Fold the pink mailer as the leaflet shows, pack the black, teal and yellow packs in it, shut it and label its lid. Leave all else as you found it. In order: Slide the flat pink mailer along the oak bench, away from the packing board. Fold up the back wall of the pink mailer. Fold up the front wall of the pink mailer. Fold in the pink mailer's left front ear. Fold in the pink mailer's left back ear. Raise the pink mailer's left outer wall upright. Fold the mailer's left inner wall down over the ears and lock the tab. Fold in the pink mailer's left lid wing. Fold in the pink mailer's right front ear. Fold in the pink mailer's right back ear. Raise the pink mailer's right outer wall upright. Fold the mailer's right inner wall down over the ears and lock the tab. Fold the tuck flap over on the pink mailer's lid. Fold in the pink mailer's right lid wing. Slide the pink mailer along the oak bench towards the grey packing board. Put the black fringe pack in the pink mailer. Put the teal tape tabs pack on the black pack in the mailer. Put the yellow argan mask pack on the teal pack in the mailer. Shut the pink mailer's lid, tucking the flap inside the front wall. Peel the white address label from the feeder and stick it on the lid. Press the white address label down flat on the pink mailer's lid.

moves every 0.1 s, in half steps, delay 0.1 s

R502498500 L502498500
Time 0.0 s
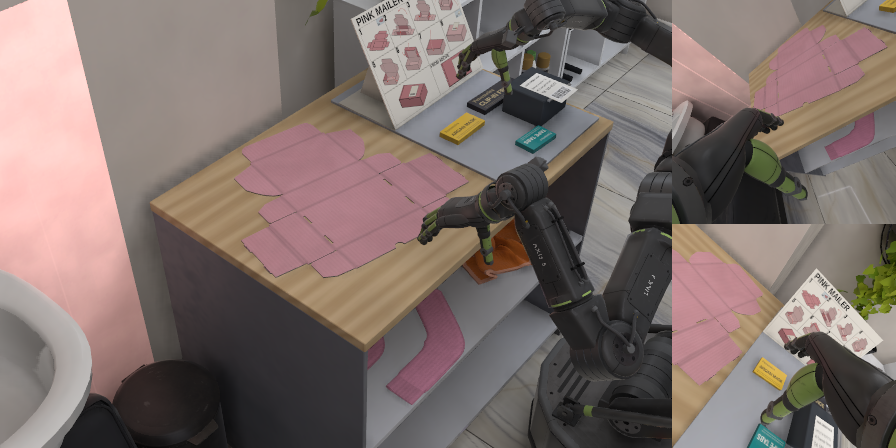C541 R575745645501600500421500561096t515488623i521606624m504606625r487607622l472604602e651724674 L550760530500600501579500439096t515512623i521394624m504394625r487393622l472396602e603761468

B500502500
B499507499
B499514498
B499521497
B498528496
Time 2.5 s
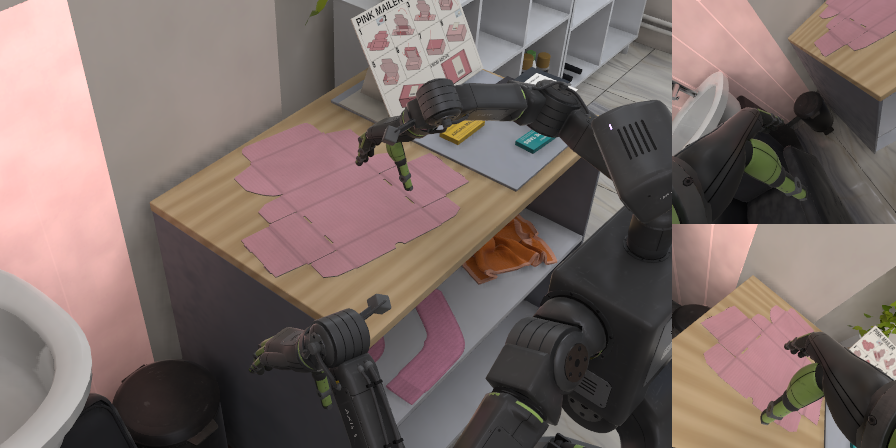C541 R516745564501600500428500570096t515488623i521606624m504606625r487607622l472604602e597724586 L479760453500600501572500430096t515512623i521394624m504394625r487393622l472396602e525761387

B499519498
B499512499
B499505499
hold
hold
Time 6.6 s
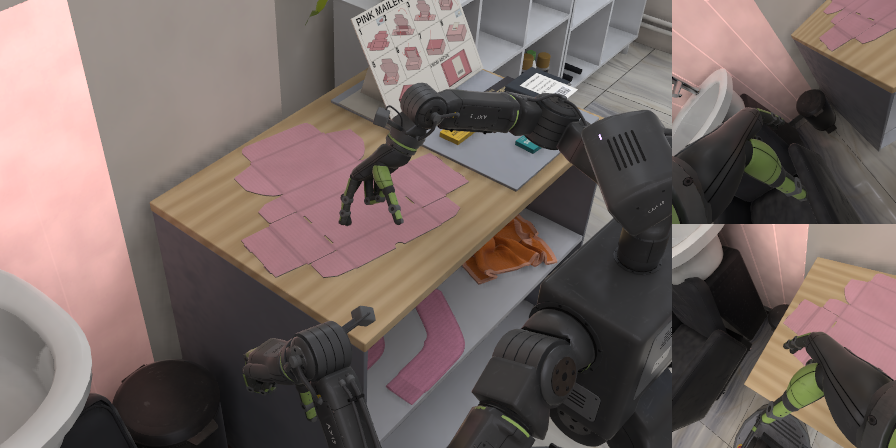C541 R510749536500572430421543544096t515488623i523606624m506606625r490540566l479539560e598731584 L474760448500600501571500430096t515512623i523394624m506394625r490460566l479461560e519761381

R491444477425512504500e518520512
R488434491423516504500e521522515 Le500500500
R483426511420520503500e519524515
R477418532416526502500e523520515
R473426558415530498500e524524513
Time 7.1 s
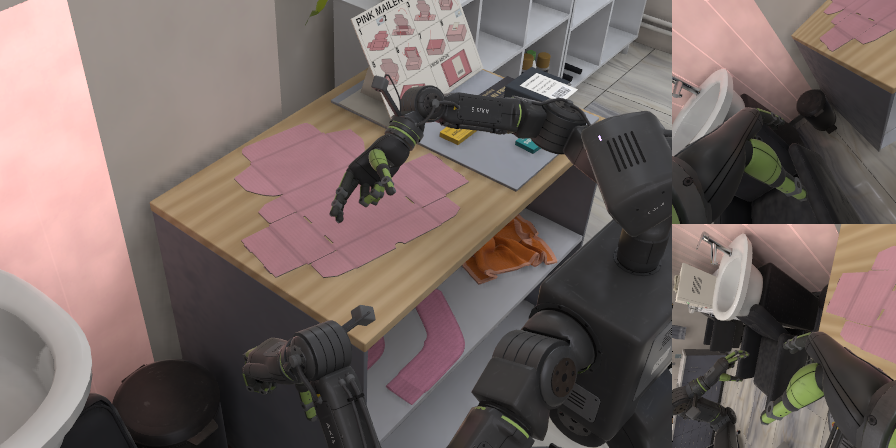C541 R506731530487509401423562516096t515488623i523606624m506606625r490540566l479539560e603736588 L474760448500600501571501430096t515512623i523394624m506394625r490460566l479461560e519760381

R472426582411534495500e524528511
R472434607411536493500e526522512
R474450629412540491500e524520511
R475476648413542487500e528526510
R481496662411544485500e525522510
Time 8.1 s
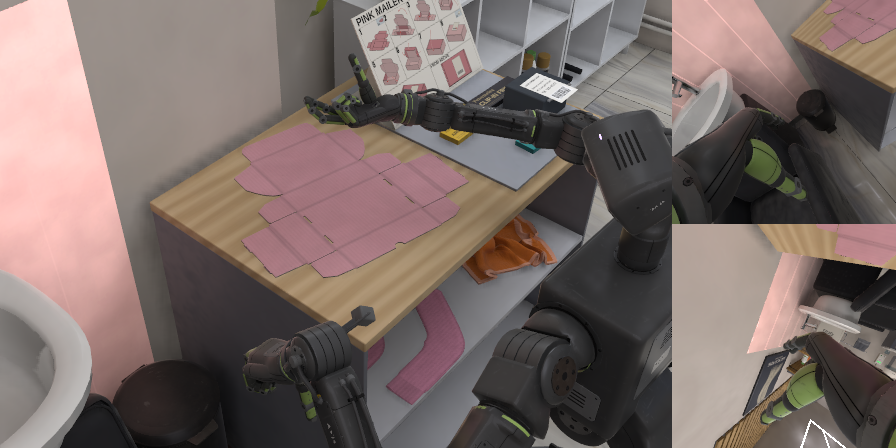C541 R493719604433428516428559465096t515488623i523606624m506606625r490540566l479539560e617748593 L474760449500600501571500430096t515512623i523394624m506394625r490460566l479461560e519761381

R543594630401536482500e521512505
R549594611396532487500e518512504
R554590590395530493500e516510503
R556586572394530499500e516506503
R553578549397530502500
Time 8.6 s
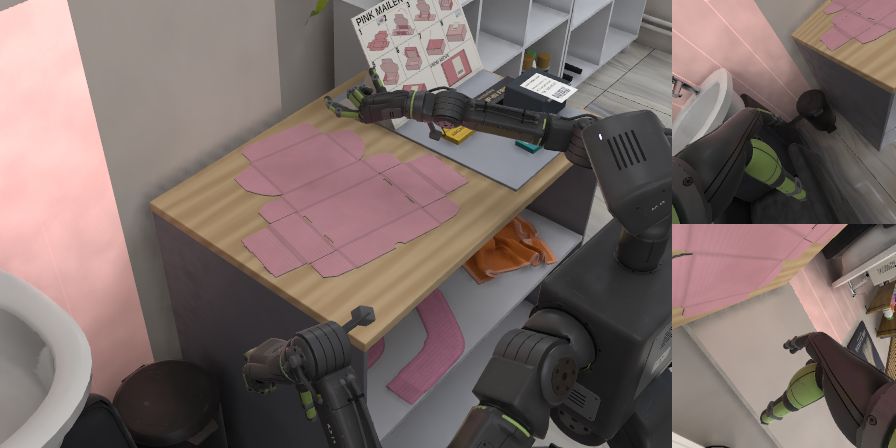C541 R505747640442488581420526446096t515488623i523606624m506606625r490540566l479539560e623752595 L474760449500600501571500430096t515512623i523394624m506394625r490460566l479461560e519761381

R551572530403528503500
R546564514411524505500
R540554503419522505500e512502503
R536546496425520504500e512498503
R531534490436518504500
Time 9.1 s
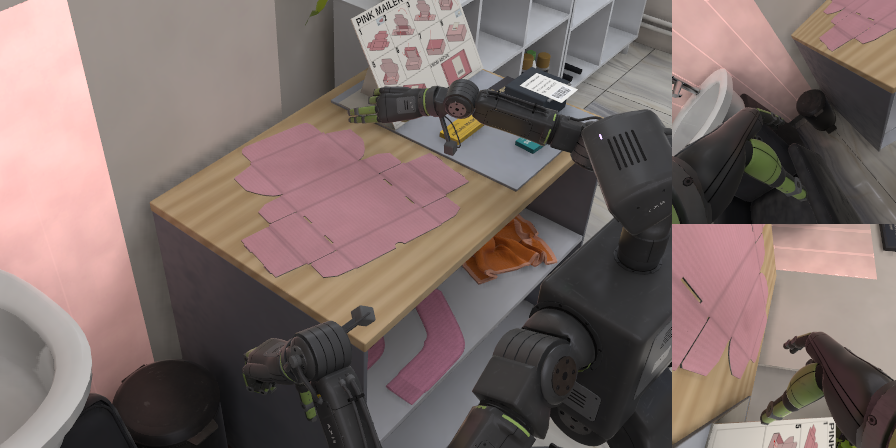C541 R518770647461559571408482465096t515488623i523606624m506606625r490540566l479539560e627754595 L474760449500600501571500430096t515512623i523394624m506394625r490460566l479461560e519761381

R527526488444514502500
R522520484451512501500
R518512485459510501500
R515510489469506501500
R512506492479504502500
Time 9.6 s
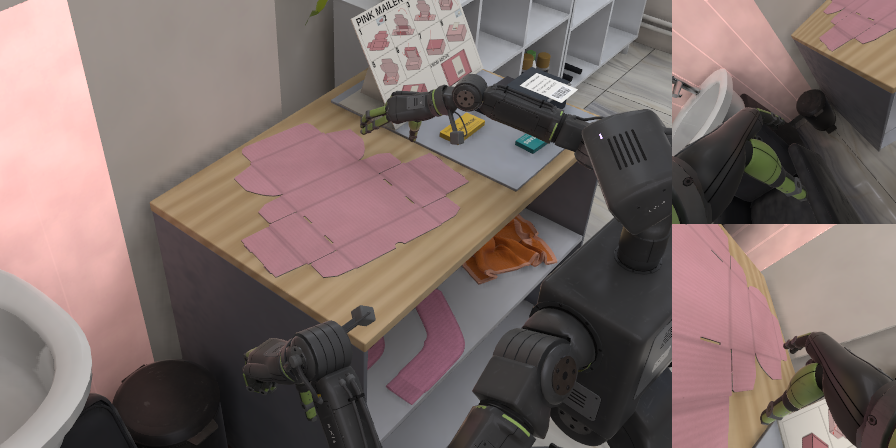C541 R525778642467586538406468491096t515488623i523606624m506606625r490540566l479539560e629754595 L474760449500600501571500430096t515512623i523394624m506394625r490460566l479461560e519761381

R508502493487504501500
hold
R502498500
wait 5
R504496501
hold
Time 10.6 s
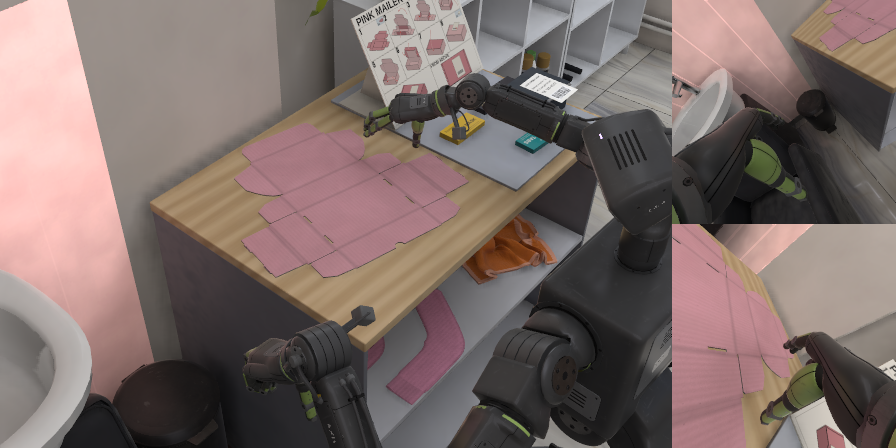C541 R526779641467590529406466498096t515488623i523606624m506606625r490540566l479539560e630755595 L474760449500600501571500430096t515512623i523394624m506394625r490460566l479461560e519761381

hold
hold
Rt500508501i500489501m500492500 L498516526514504503500t500492501i500511501m500508500
R502500498t500512501i500485501m500488500 L492536554530508505500t500488501i500515501m500512500
R502502498t500513501i501487500m500488500 L489544567536510506500t500487501i501513500m500512500
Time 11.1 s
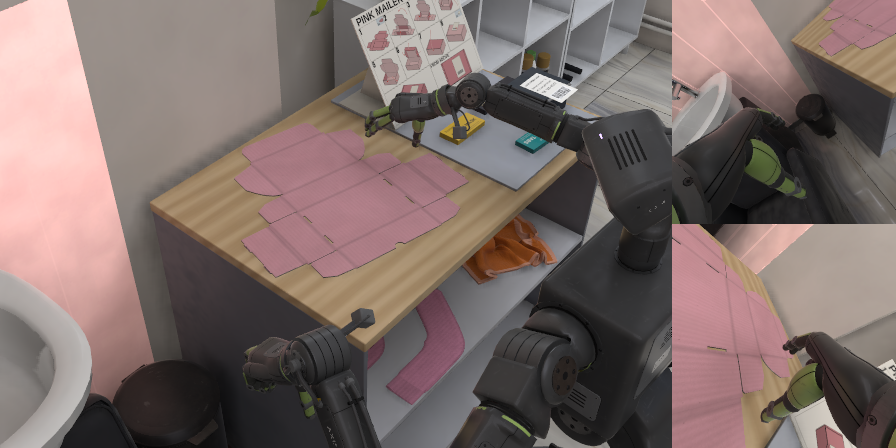C541 R526779641467590529406466498087t515495624i523595626m506599625r490540566l479539560e630755595 L473764454499599511569509428087t515505624i523405626m506401625r490460566l479461560e521765381

R502502500t500512500i501489500m500488500 L488542573536510506500t500488500i501511500m500512500
R502502500t500513500i500489500m500488500 L485538585532510505500t500487500i500511500m500512500
R502502500498500500500t500511500i500495500m500488500 L484530593527508506500t500489500i500505500m500512500
R502502500t500505500i500496500m500495500 L484522601521506505500t500495500i500504500m500505500
R502502500t500501500i500499500m500499500l500500499 L484514599516504503500t500499500i500501500m501500500
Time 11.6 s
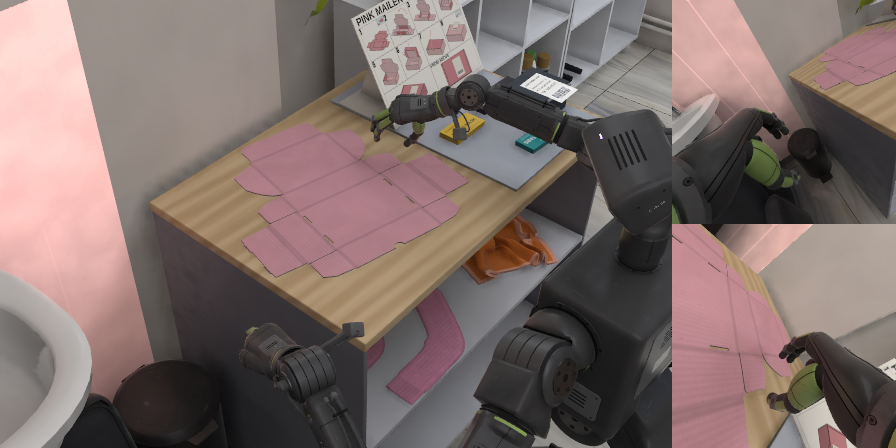C541 R527780641467590529406467498055t515512624i524582625m506582625r490540566l479539560e630755595 L469774478497593536563530428055t515488624i524418625m506418625r490460566l479461560e520769384

Rt500509499i499493499m500496499r500500498l500500498 L488506575t500491499i500507499m500504499r500499499l500500499e454446512
Rt500502500i500499500m500498500r500500499l500500499 L493500550504500501500t500498500i500501500m500502500r500499500l501500500e463444508
Rt500510499i500495500m500494499r500500499 L496498538504500501500t500490499i500505500m500507499r500500499l500500499e470442506
R502498498t500497500i500502500m500501500r500500501l500500501 L496498536t500503500i500498500m500499500r500500501l501500500e472436506
Ri500502500 L496498536504500501500i500498500e472446514
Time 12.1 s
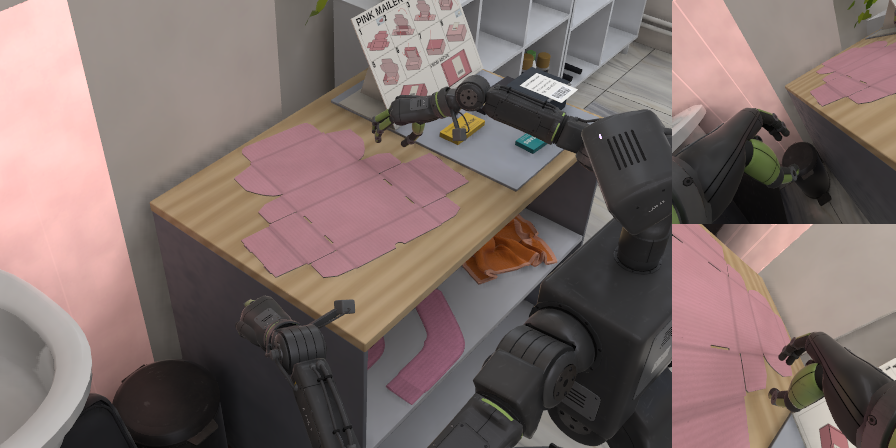C541 R526780641467590529406467498044t515519624i524577625m506578625r490540565l478539559e630756595 L466775493497592540562533429044t515481624i524423625m506422625r490460565l479461559e509753387

L494498536e474478523
R502500500 L492500543e474538541
R502500498 L490500553502500500500e474578562
L493500562504502501500
L491500570
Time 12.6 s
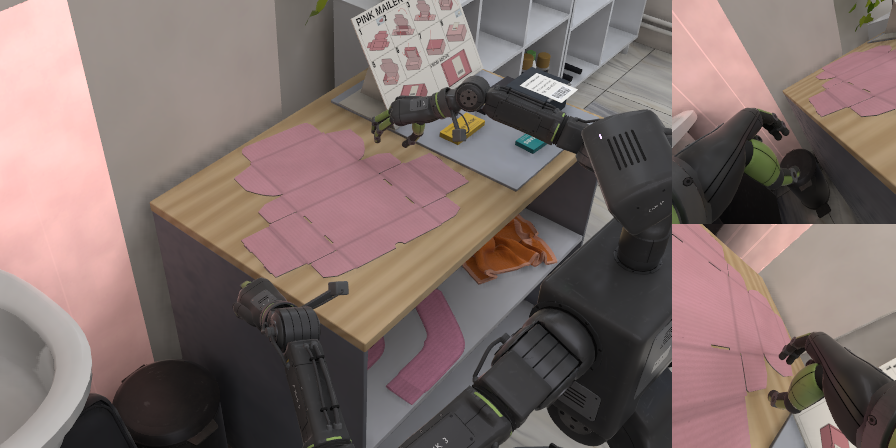C541 R526781641467590529406467498052t515514624i524580625m506581625r490540566l478539560e630756595 L464776504497591541562534429052t515486624i524420625m506419625r490460566l479461559e504758395

R504500501 L487500587503500503500
R504502501 L484500601503502503500
R502502500 L485502605506502501500
R502500498 L485502603
L484502601506500501500
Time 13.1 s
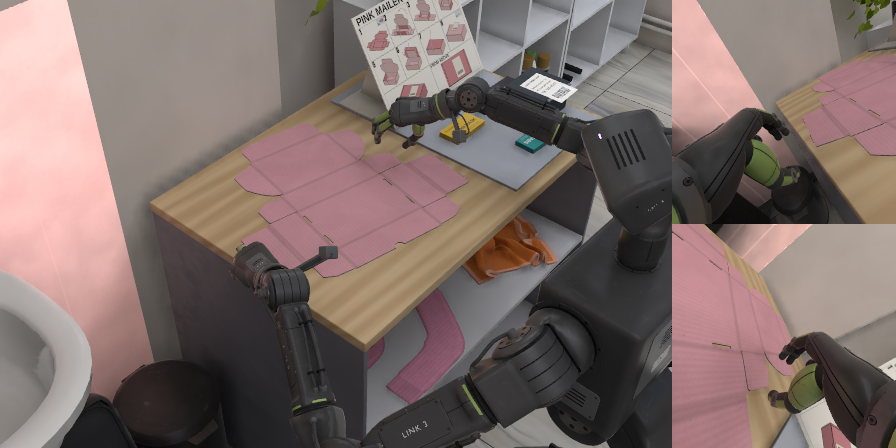C541 R527782641467590529406467498052t515514624i524580625m506581625r490540566l478539560e630756595 L459778533497589545560537429052t515486624i524420625m506419625r490460566l479461559e497774428

L482500602
L482502600505500503500
L482502600505500503500
L482504602506500501500
L482504602506500501500
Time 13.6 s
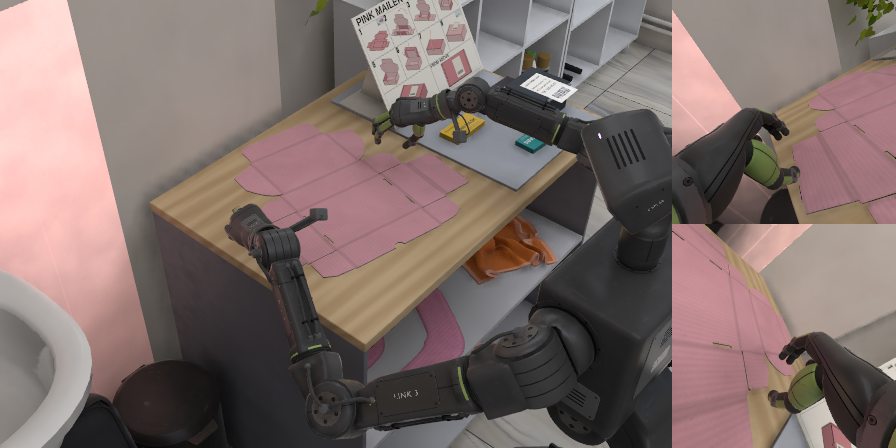C541 R527782641467590529406467498052t515514624i524580625m506581625r490540566l478539560e631756595 L454778558497588548559540430052t515486624i524420625m506419625r490460566l479461559e496775450

L482504600506500501500
L482504599506500501500
L481504596506500501500
L485504577504500501500
L492502537
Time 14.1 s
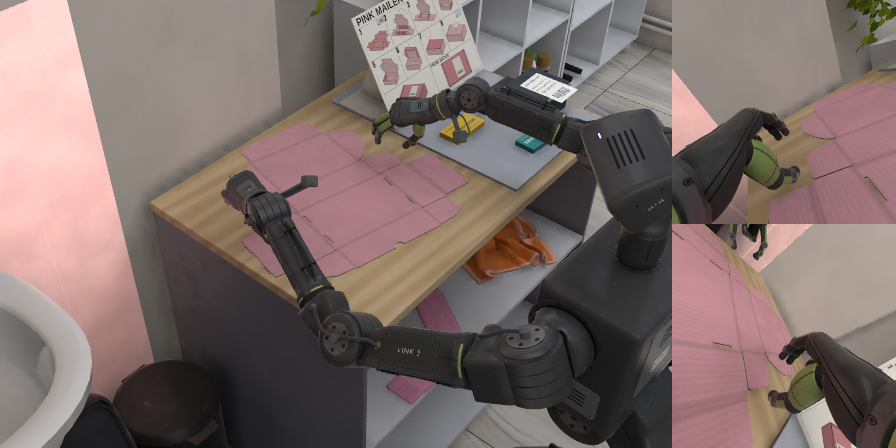C541 R527782641467590529406467498052t515514624i524580625m506581625r490540566l478539560e631756595 L449780588497586551558543431052t515486624i524420625m506419625r490460566l479461559e503762482

hold
hold
hold
R500498498
hold
L501498496
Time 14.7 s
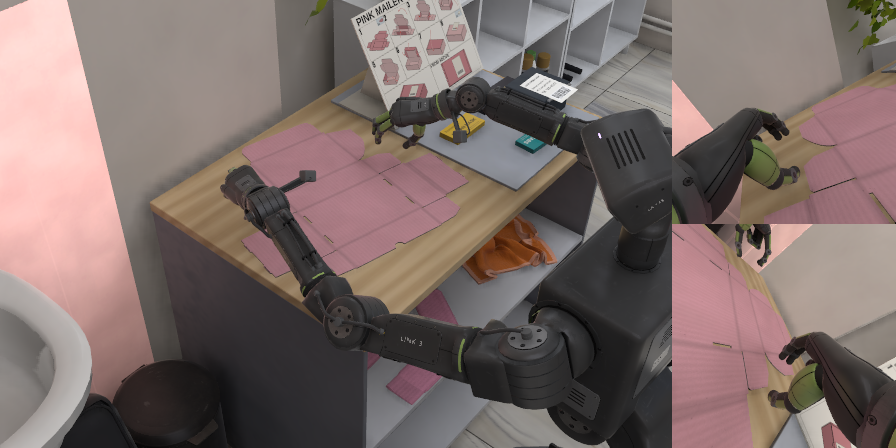C541 R527782641467590529406467498052t515514624i524580625m506581625r490540566l478539560e631756595 L449780589496586551558544431052t515486624i524420625m506419625r490460566l479461559e504761484

R499498496
hold
L501498496
hold
R500498498
R500512498500498500500 L501514494
R497532495e495510497 L500532492
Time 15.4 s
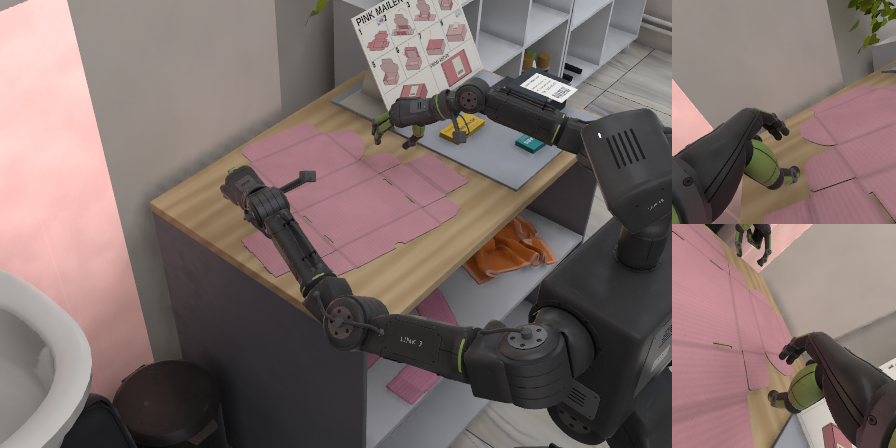C541 R527782641467590529406467498052t515514624i524580625m506581625r490540566l478539560e631756595 L448780588496586551558544432052t515486624i524420625m506419625r490460566l479461559e504762483

R497538495 L500538492
R497528495 L499528494
R499514496 L501516494
hold
Rt502498501
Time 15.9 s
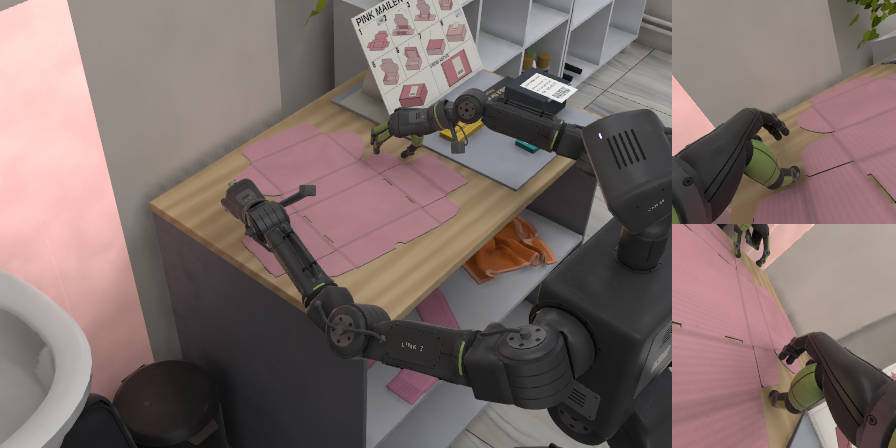C541 R526788640467590529406466497051t513515624i524580625m506581625r490540566l478539560e630759594 L448788587496586552558544432051t515486624i524420625m506419625r490460566l479461559e504765482

Lt500502500
hold
R498508489t503497501 L509500498t499503501
R495506476 L520500492
R497506456 L523500468500498500500
R503506441t507497500 L520502437t500504500
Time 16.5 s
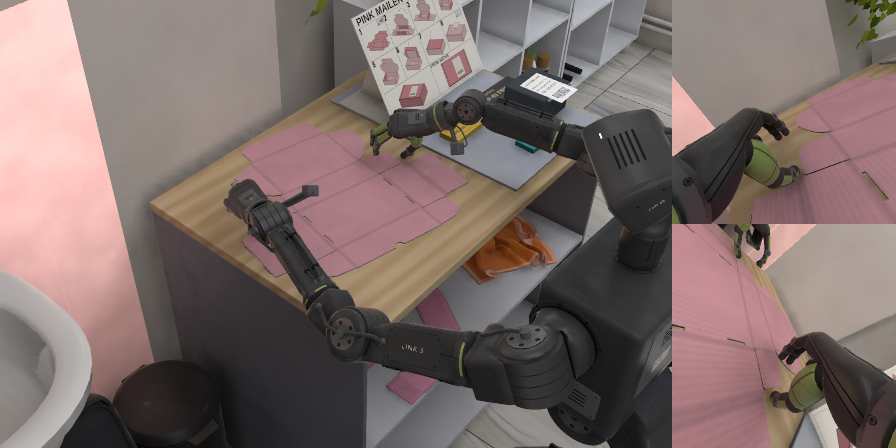C541 R525788638467590529406467497052t511514624i524580625m506581625r490540566l478539560e631759594 L450788587496586551558544431050t515485624i524420625m506419625r490460566l479461559e504767481

R506506434 L518502420t500505500
R507504432t508496500 L518502418t499506500e484536415
R506506434t508496501 L518502420
R506506436 L518502420t499506500
R504506433t507497501 L518502420
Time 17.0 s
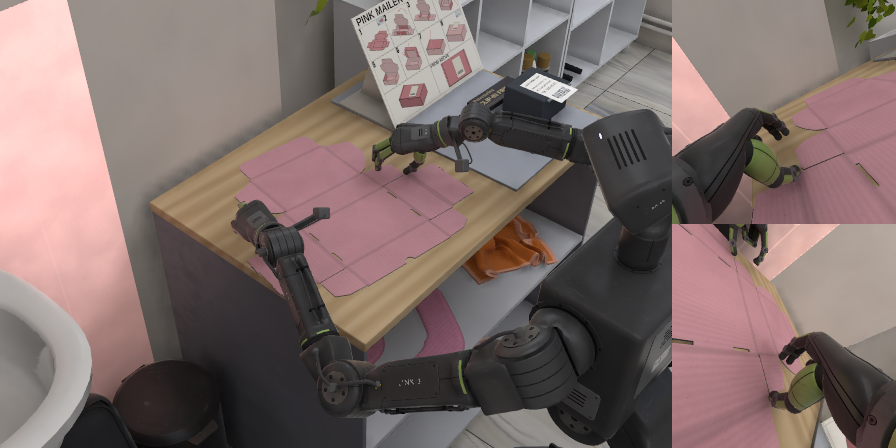C541 R526788623467590529406466497052t514514624i524580625m506581625r490540566l478539560e638760595 L456788568495586551559544432050t516485624i524420625m506419625r490460566l479461559e500778460

R504506433 L518502420t498506500
R506506436t507496500 L518502420t498506500
R506508436t507496500 L518504420
R506508434t507496500 L518504420500500500500t498506500
R504506433 L520504420
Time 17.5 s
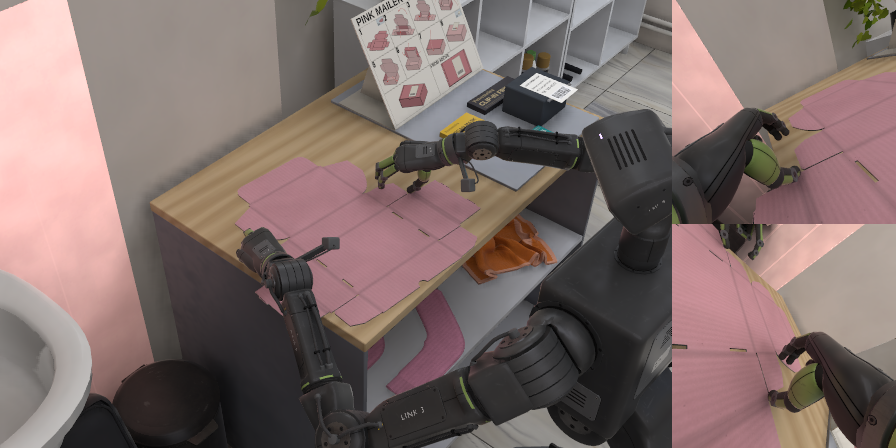C541 R528788607467590529406467497051t515514624i524580625m506581625r490540566l478539560e641763594 L460787548496586552559544432051t516486624i524420625m506419625r490460566l479461559e500782439

R504506435 L520504420
R506506436 L520504420t497507500
R506506436 L520502420
R506506436t506495500e493512494 L520502420
R506506436 L519498422t501498500
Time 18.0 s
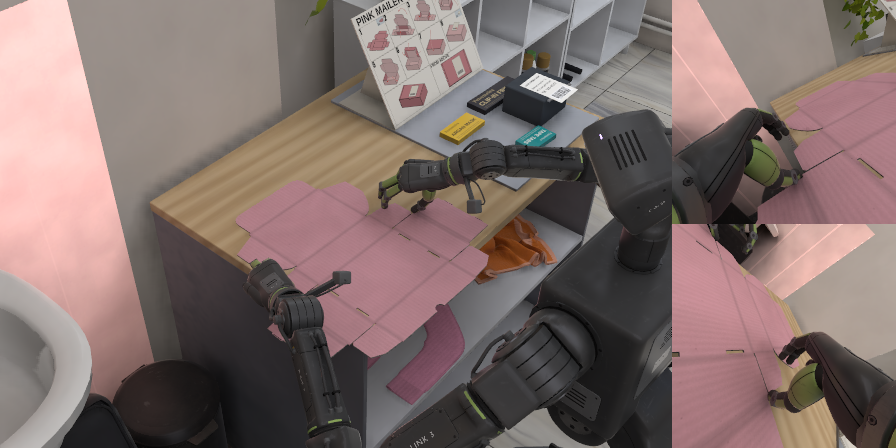C541 R529788590467590529406467496051t515514624i524580625m506581625r490540566l478539560e640767592 L465788526496586551559544432056t514491624i524420625m506419625r490460566l479461559e503780416

R506506438 L520498427t502495500
R506506456 L515498450
R504506480t506496501
Rt505496501
R500506498
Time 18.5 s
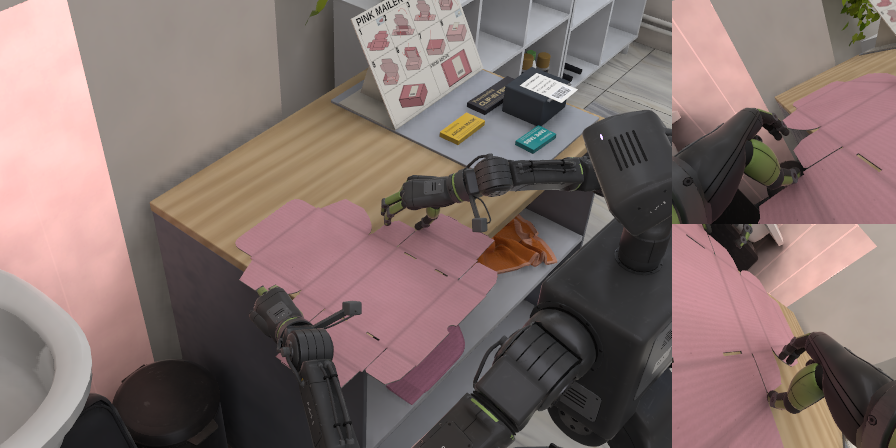C541 R529788578467590529406467496053t516513624i524580625m506581625r490540566l478539560e638769591 L469788512496585552558544432053t515487624i524420625m506419625r490460566l479461559e507772399

L502498500
hold
R502498500502498500500 L492498500501500494500
R502472500508494502500t505497500 L469500503503498478500
R499456494515488505500 L453502510505498466500
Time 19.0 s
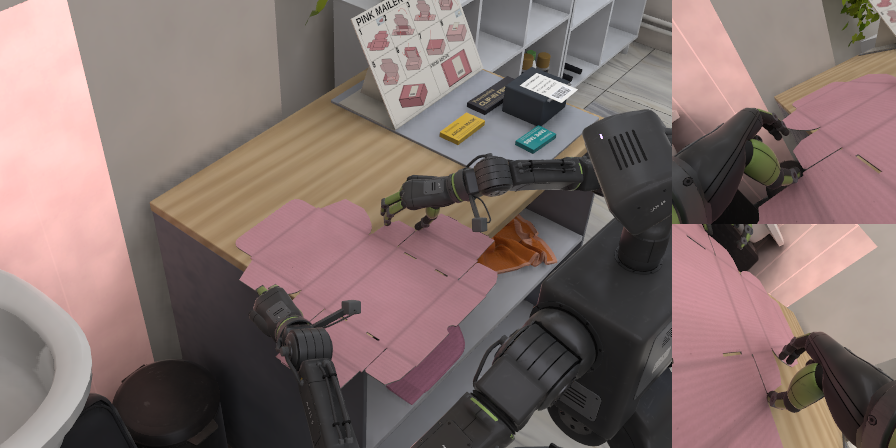C541 R529787578467590529406467495055t519511625i524580625m506581625r490540566l478539560e637768592 L468788512499585552560542432053t515487624i524420625m506419625r490460566l479461559e506771400

R498468471523480507500t497502499 L450508522510498463500
R497490448527476508500t495503499 L452514532512498464500
R497500440527476508500 L455516537512496466500
R498502442527476508500 L456516540514496466500
R498502444527476506500t499501500 L459516538514496464500
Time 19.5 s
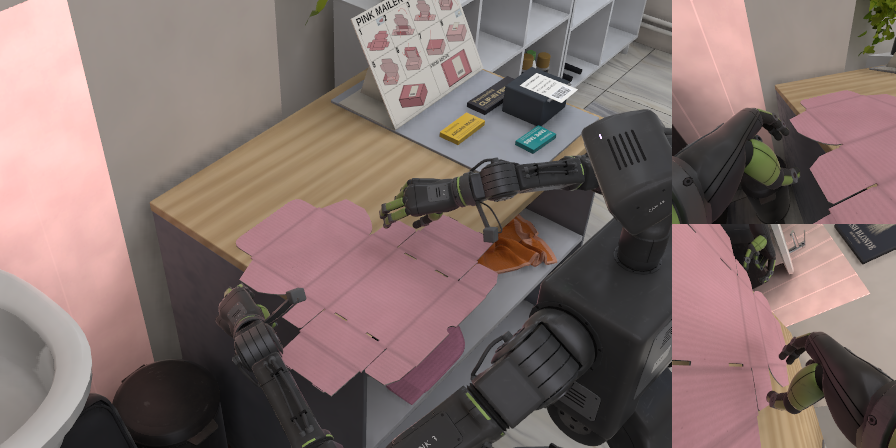C541 R528782569456581540410465472053t516512624i524580625m506581625r490540566l478539560e636768592 L456791518523577559573527437053t515487624i524420625m506419625r490460566l479461559e502775412

R496502442529476506500 L459518538512498464500
R496500442529476508500 L458518540512498466500
R498502442527476508500 L458520540514496466500
R498502442527476506500 L459520538512496466500
R498504442527476506500 L466516532511496470500
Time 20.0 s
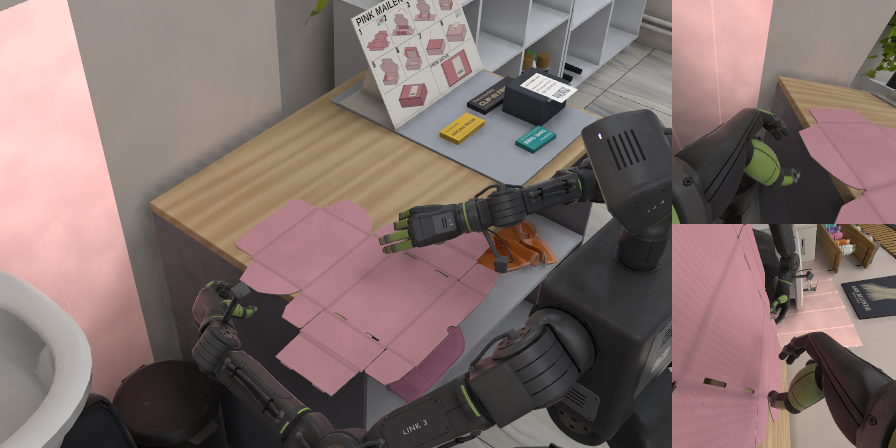C541 R526782554442565548422471444052t515513624i524580625m506581625r490540566l478539560e631771590 L444796529545557569580508441053t515487624i524420625m506419625r490460566l479461559e499780433

R498502444527476508500e478498497 L484506519
R498502444529476508500e476496497 L497502505501498496500
R498502444529476506500e473498494
R498512446525476506500
R495530460521480505500
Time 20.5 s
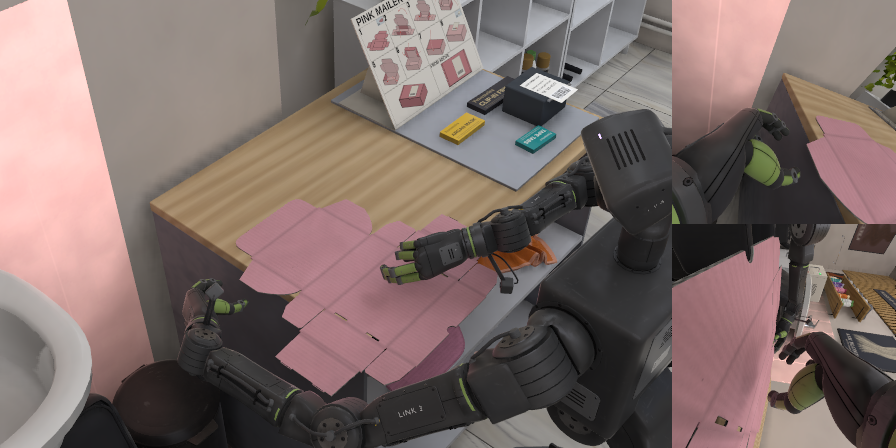C541 R524783538427548549439485422052t515513624i524580625m506581625r490540566l478539560e625771588 L440798534551547572582500443053t515487624i524420625m506419625r490460566l479461559e498779443

R493544474516486503500
R496542489
R498530500502498500500 L507496506
L522496521502500498500
R501512504 L533496536
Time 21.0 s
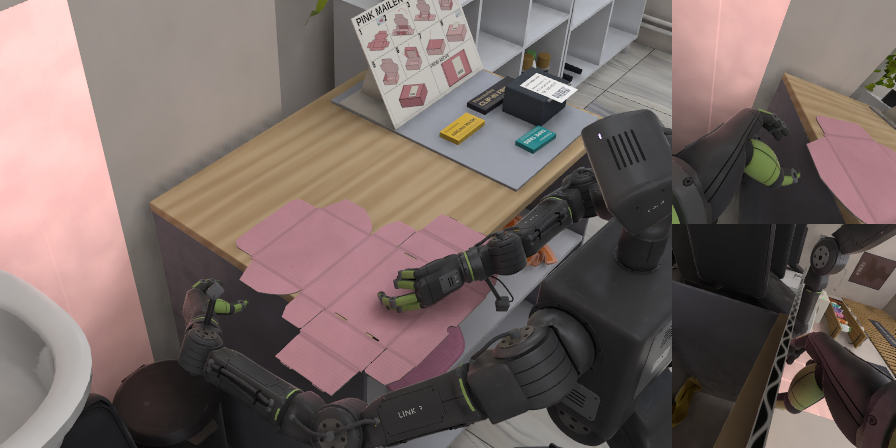C541 R522791532420540545448493415052t515513624i522579625m506581625r490540566l478539560e624776585 L440798534551547572582500443053t515487624i524420625m506419625r490460566l479461559e498779443

L536498541503500497500
Ri503502501 L533488536507504495500
Rt501500501 L525468526517512489500
L520452519522518482500
Ri504502501 L531452519523522478500
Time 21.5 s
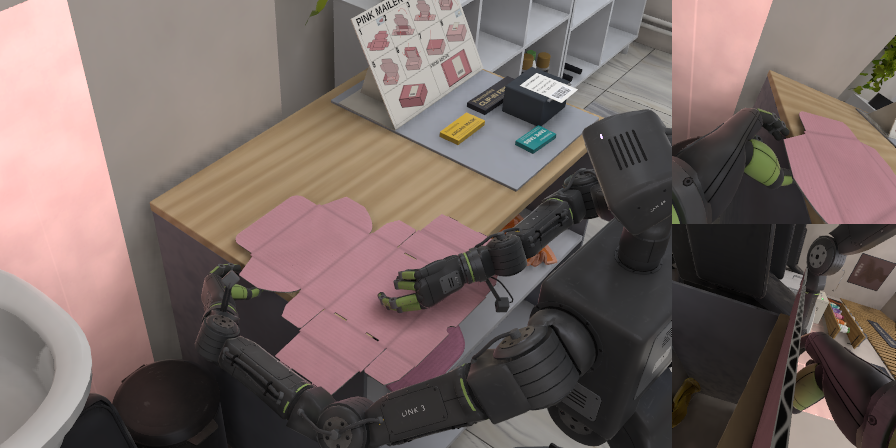C541 R522791532420540545449492415052t514513624i521579625m506581625r490540566l478539560e624777585 L449795543556539573580500439053t514487624i524420625m506419625r490460566l479461559e500782447

Ri504503500 L543456520521524480500t501499500
Ri505503500 L555458518516528483500
L559456509510530490500
Ri505503501 L562454499505532497500t503500500
Rt501500500i506503501 L566458490497532503500t503501500
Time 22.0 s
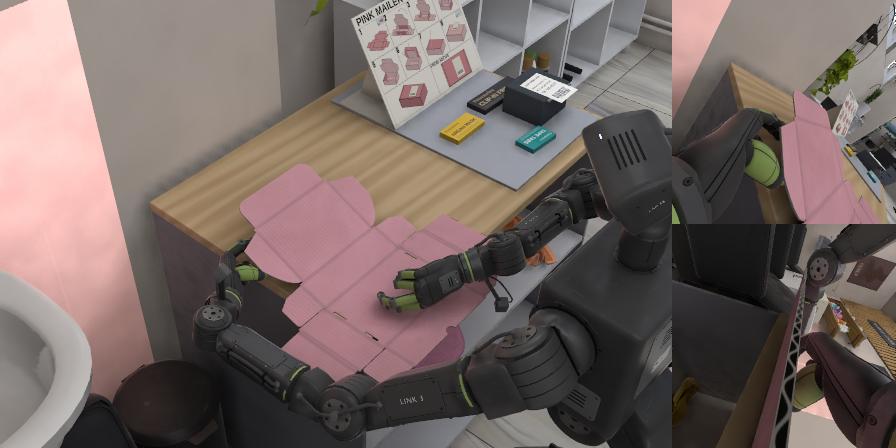C541 R522791532420539545449492415052t515513625i522579625m506581625r490540566l478539560e624777585 L461783547577516562563500422051t513485624i524420625m506419625r490460566l479461559e500780455

L567464482491528512500e491494474
Ri507504500 L564472477489522522500t503503500
L565480473488514528500
L563492473487508532500t503504500
L559500474488506534500
